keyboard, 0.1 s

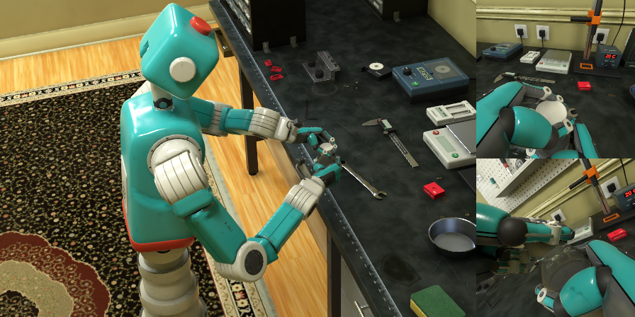R 123 1058 1465, -7 5 100, 100 -6 8, 13, tips 9 15 79, 12 40 80, 3 35 80, -8 39 78, -19 49 72. L 131 1025 1432, 60 60 -52, -65 0 -76, 5, tips 13 -23 80, 16 -37 81, 5 -39 82, -7 -32 40, -14 -27 34. Camera 1165, -4 58 81, 100 7 0

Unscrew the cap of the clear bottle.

R> x13 L> q2 x5
